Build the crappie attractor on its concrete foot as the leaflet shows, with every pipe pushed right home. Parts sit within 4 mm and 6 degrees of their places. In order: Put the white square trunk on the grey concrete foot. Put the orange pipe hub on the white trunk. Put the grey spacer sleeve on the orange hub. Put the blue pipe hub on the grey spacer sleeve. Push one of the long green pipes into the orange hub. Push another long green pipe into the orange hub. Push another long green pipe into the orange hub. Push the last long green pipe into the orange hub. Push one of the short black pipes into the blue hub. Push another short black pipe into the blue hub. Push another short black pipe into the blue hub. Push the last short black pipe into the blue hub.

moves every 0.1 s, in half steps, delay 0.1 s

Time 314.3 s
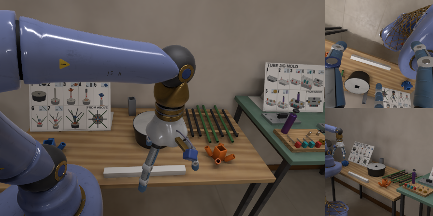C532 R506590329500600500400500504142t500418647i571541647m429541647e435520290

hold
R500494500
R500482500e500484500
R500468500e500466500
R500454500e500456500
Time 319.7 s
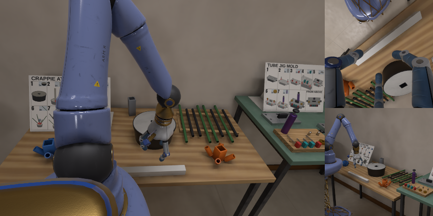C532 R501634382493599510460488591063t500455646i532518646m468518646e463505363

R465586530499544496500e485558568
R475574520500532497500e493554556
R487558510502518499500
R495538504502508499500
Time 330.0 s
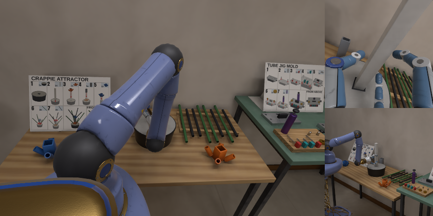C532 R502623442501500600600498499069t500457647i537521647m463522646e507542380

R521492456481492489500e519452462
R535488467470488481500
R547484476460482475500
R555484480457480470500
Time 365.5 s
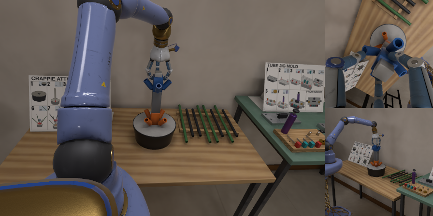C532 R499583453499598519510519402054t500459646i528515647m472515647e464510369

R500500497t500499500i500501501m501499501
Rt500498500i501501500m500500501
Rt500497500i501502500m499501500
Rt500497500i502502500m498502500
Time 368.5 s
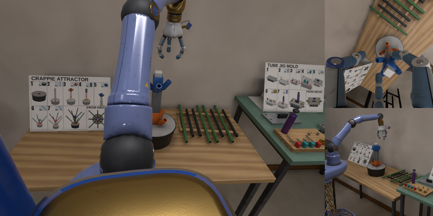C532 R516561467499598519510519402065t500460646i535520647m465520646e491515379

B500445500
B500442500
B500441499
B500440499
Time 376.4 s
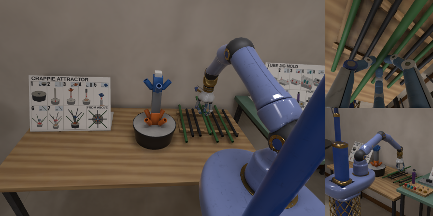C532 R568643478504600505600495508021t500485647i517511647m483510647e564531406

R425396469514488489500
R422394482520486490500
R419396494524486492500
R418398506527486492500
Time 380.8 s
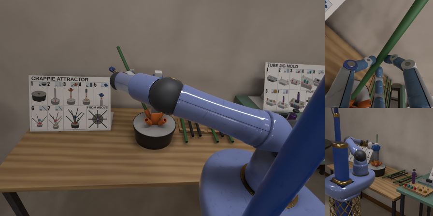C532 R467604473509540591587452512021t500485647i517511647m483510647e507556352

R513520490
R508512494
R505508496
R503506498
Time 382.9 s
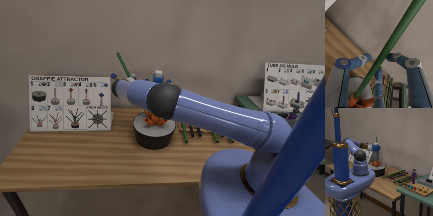C532 R469610470509540591587452512039t500472647i524513647m476514647e506557348

R485462468495498504500
R479444486489496509500
R472422507481494512500
R488412530476492511500
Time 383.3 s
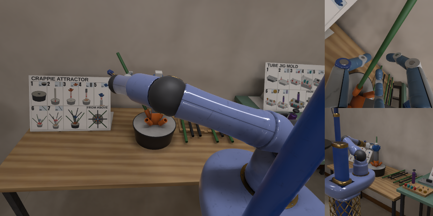C532 R465600465505545589588456517039t500472647i523513647m476514647e509545348

R513414546473492508500
R546430558472492507500
R573446567469494506500
R595474570467496503500
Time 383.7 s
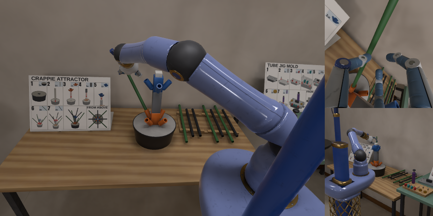C532 R469585474498561579589465529039t500472647i523513647m476514647e522528364

R607502569466502501500
R608530560466506501500
R608550550464510503500
R607568536465514504500
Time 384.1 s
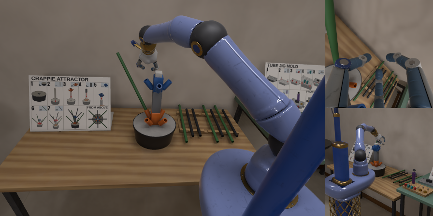C532 R488586486499576565590473534039t500473647i523513647m476514647e532524378

R601578522468516505500
R596586509468518505500
R592592501468520505500
R591596493468522507500
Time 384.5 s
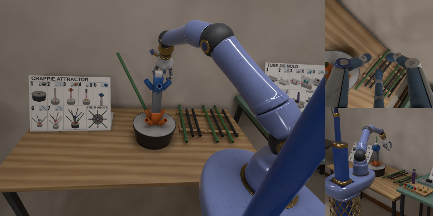C532 R509602491502589545594483529039t500473647i523513647m476514647e542527391

R586596486468522507500
R583596483468522507500
R583600483468520507500
R575604482471520508500
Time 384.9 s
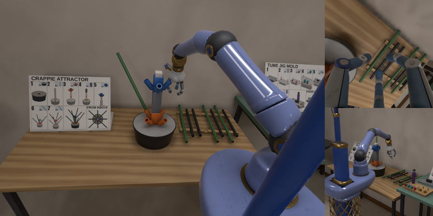C532 R528623488503597523598493516039t500473647i523513647m476514647e549534401

R568608483472518507500
R552606485478514504500
R535596490485510504500
R518576494
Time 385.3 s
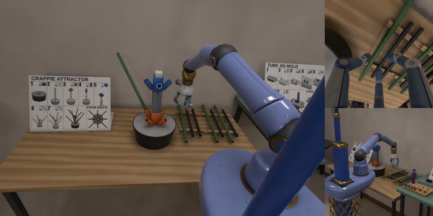C532 R542645485501600504600499504039t500473647i523513647m476514647e557546411

R509550498498502501500
R502526499
R500510500
hold
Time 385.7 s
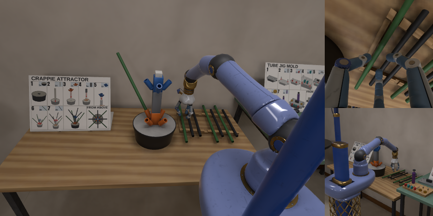C532 R544657484500600500600500502039t500473647i523513647m476514647e558555414

hold
hold
hold
R502516499
R502532499499498498500
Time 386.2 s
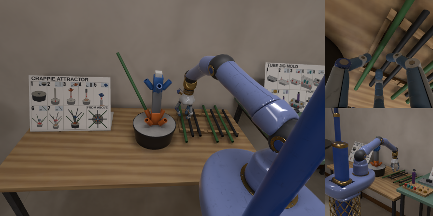C532 R544657484499600500600501502039t500473647i523513647m476514647e558555414

R503544500
R500544500
R497534500
R497522500
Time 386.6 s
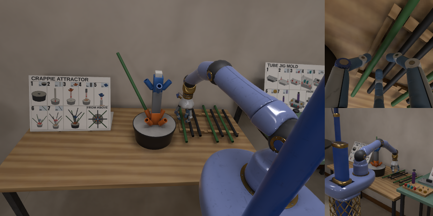C532 R544665484500600500600500503039t500473647i523513647m476514647e558561415

R497510500
hold
R500500500
hold
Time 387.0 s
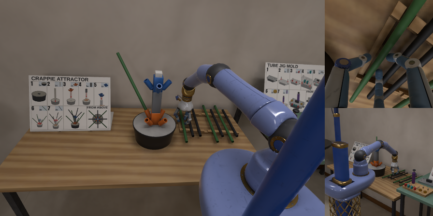C532 R544668484500600500600500503039t500473647i523513647m476514647e558564415

Rt500511500i493496500m507496500
Rt500512500
Rt500512500m506496500
Rt500506499
Rt500509498i497498498m503497499
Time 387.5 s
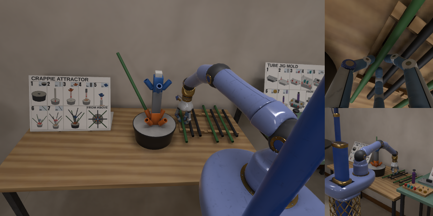C532 R544668484500600500600500503024t500483648i518511648m482511647e558564415

Rt500511496i496496497m505495498
Rt500514495i494495496m506494497
Rt500515493i494492496m507492496
Rt500515493i493490496m507489496
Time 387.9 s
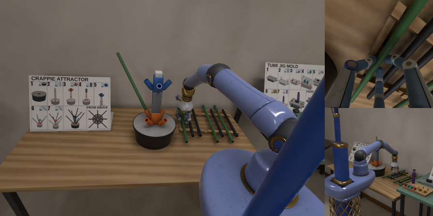C532 R544668484500600500600500503022t500486648i517512647m483512647e558564415

Rt500515492i493487496m508487495
hold
hold
R500480500
R500456497501500502500
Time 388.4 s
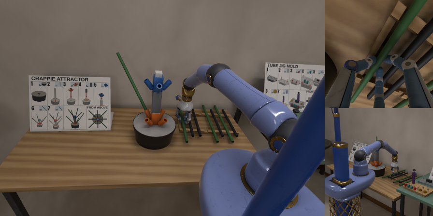C532 R544668484500600500600500503021t500485648i517511647m483511647e558563415

R501426489499500506500
R503404478496500511500
R507390464492500522500
R511386449492500532500
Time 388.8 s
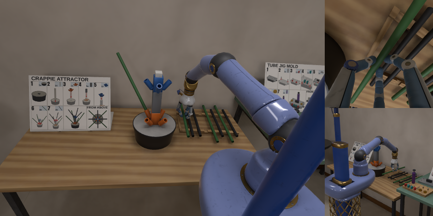C532 R544652481494600499600506503021t500485648i517511647m483511647e562544412

R510382441495500539500
R510380441499502544500
R509380450505502549500
R506382459515504552500
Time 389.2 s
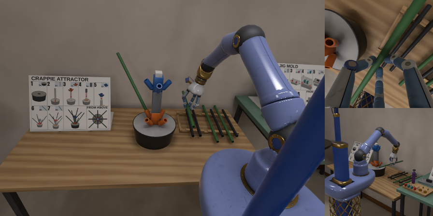C532 R545630470471596498596529502021t500485648i517511647m483511647e574525405

R504390469522506551500
R500400480528508549500
R498412494533508548500
R494424505536508546500e576482464
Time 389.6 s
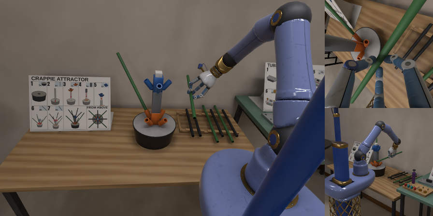C532 R545607464440579514580560506021t500485648i517511647m483511647e592508391

R489438519539506543500e570500483
R488452530542506541500
R486468541542506538500
R485478549546504536500
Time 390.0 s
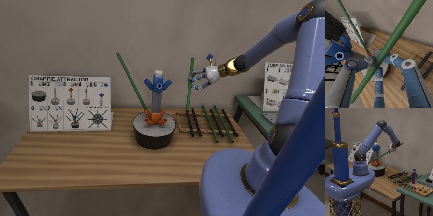C532 R542593468421551535560577522021t500485648i517511647m483511647e605507386

R483490556550504532500
R480500559553504529500
R479512557554502527500
R479520552553504522500
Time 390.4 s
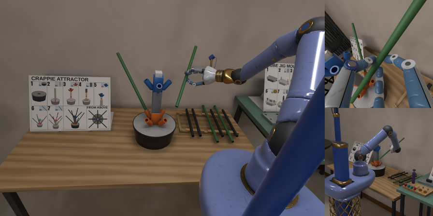C532 R539589479415518549543577547021t500485648i517511647m483511647e615519396

R480528539545504518500
R480532523535504513500
R484532505521502507500
R485528491
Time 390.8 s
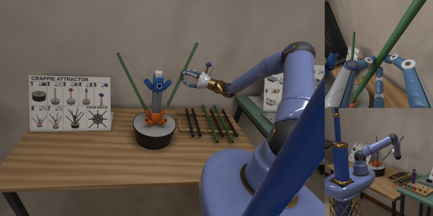C532 R534595487415490552535562570021t500485648i517511647m483511647e618541409

R493516491501502502500
hold
hold
hold
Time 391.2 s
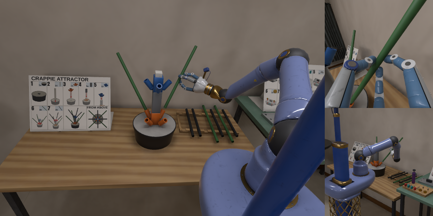C532 R532598486415489552535561571021t500485648i517511647m483511647e618543410

R496502495
R492506493
R492508493
R495510494
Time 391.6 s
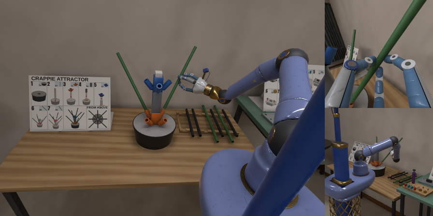C532 R531599485415489552536561571021t500485648i517511647m483511647e618544410

R494510492
R494512492
R491518489
R489526486
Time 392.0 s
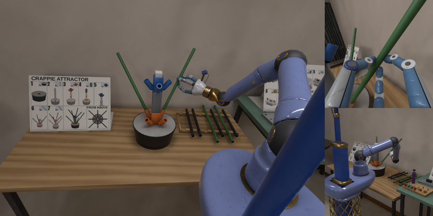C532 R530602483415489552536561571021t500485648i517511647m483511647e617546411

R485530484
R484528482
R486524485
R491518489
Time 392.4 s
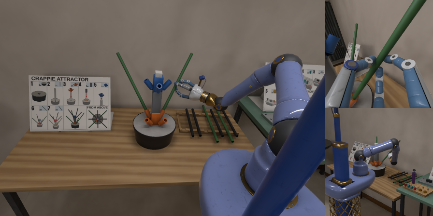C532 R527608480415489552536561571021t500485648i517511647m483511647e616550413

R495514494
R496510495
hold
hold
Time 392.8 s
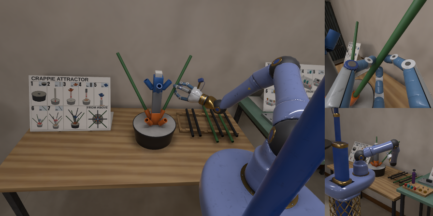C532 R526609479416489552536561571021t500485648i517511647m484511647e616551413

hold
R501506502t500501500i499499500m500499500
R504510505t500501500i499500500m500500501
Rt500499500i501500500m499500500
Rt500499499i501500499m498501499
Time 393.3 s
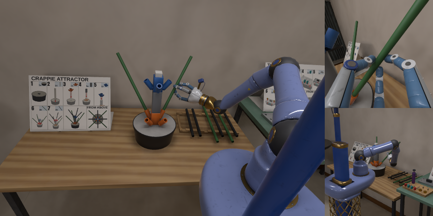C532 R527611480416489552536561571023t500483649i518512648m484511648e616552414

Rt500499499i502500499m497501499
Rt500498499i503501499m496501500
Rt500490499i507503499m493503500
Rt500489499i507503500
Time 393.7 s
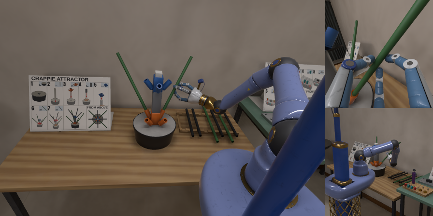C532 R527611480415489552536561571028t500481648i520513647m481512647e616552414

Rt500493499i504502500m497501500
Ri500499500
R509500495t500501500
R526502485
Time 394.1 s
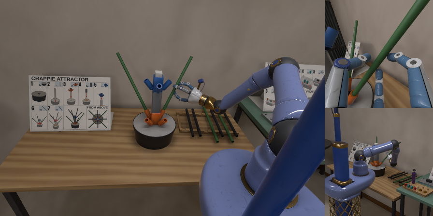C532 R527611479415489552536561571040t500472647i525514647m477514647e617552413

R538506478503496498500
R543510477508490491500i499500500
R540512479518482481500
R536514484527472473500
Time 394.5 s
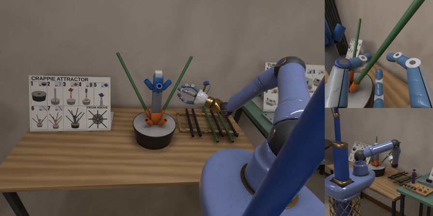C532 R534612475413491548535557575038t500473647i524514647m477514647e620551412

R531518488531466468500
R529520492534464466500
R529520495534464466500
R531522494534464466500
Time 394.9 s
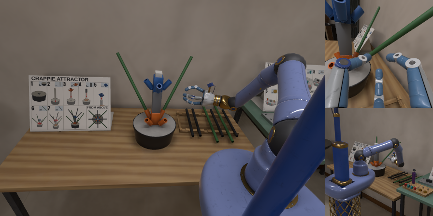C532 R541616472403503526525530592038t500473647i523514647m477514647e619548411

R533524494534464466500
R535524496534464466500
R536524500534462466500
R537526502534462466500
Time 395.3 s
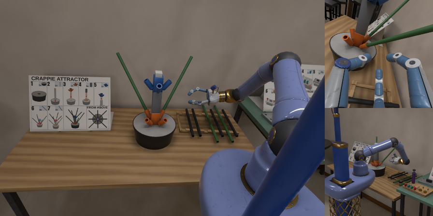C532 R548622470403524503504502600038t500473647i523514647m477514647e615547413

R538528503534462466500
R538528506533462467500
R537528509531462465500
R540530512533460464500
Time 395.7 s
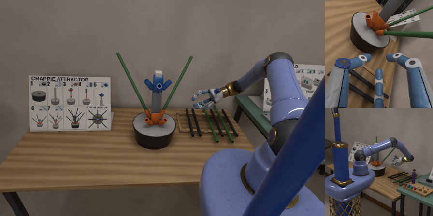C532 R557630471415551485471478593038t500473647i523514647m477514647e608549415

R539530515533460467500
R538530516533460467500
R539530518533460467500
R539530520531458465500
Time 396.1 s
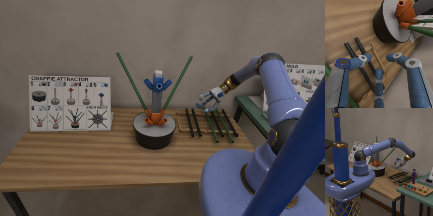C532 R566637474435573478440469573038t500473647i523514647m477514647e602550417

R537532524531458465500
R535530526530460467500
R535530526530458467500
R534530527530458467500
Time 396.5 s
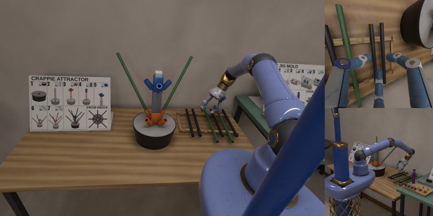C532 R574643478458588479417472549038t500473647i523514647m477514647e597552418

R532530531530456467500
R532530531530458467500
R528530529527460469500
R524530524523464472500e460494498
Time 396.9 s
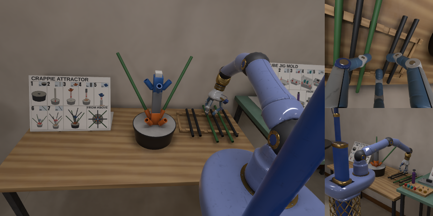C532 R582649485485598490402487516038t500473647i523514647m477514647e591551418

R519532518518472478500
R509534511512484486500
R504526505505494493500
R501514502
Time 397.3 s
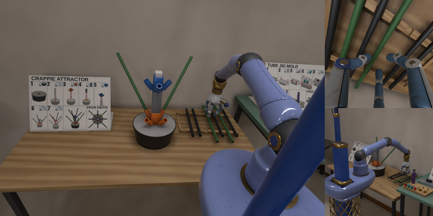C532 R586657489499600499400499498038t500473647i523514647m477514647e585553419

hold
hold
hold
hold
R498516497
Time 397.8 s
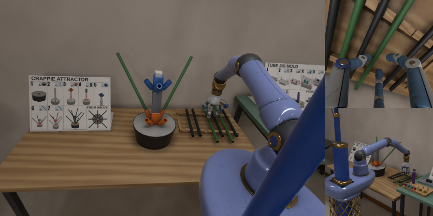C532 R586657489499600500400499498038t500473647i523514647m477514647e585553419

R496532495
R496544498500498500500
R499544498
R502534499
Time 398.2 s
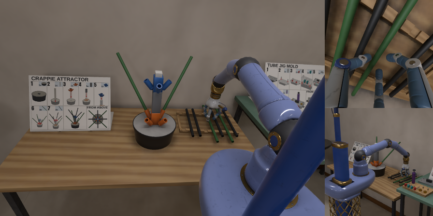C532 R585665488499600499400499497038t500473647i523514647m477514647e584558420

R504522499
hold
hold
hold
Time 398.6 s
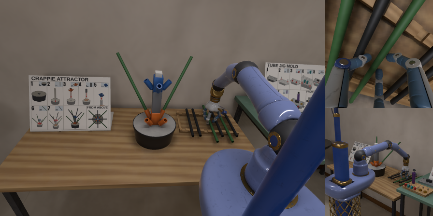C532 R586668488499600500400499497038t500473647i523514647m477514647e585561420

R500500500
Rt500510500i493496500m507496500
Rt500511501
Rt500512500
hold
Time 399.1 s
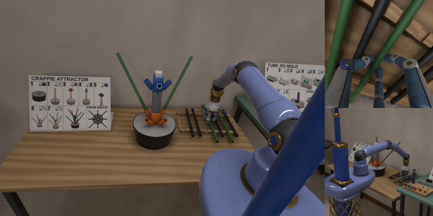C532 R586668488499600500400499497024t500482648i518511647m482511647e585561420

Rt500509498i498498499m502498499
Rt500511496i497496499m503496498
Rt500513495i496494498m504494498
Rt500514493i495492497m505491496
Rt500514492i494490497m506489496
Rt500515491i494488496m506487495
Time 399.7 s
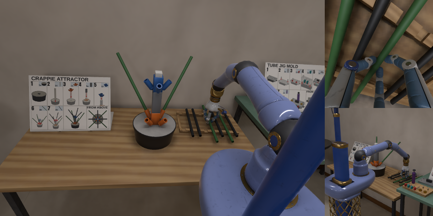C532 R586668488499600500400499497022t500485648i517512647m483512647e585561420

hold
hold
hold
R500478500
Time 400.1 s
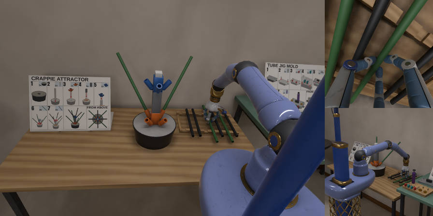C532 R586668488499600500400499497021t500485647i517511647m483511647e585561420

R499456498
R490432487498506501500
R476416473495512504500
R455410452491518505500
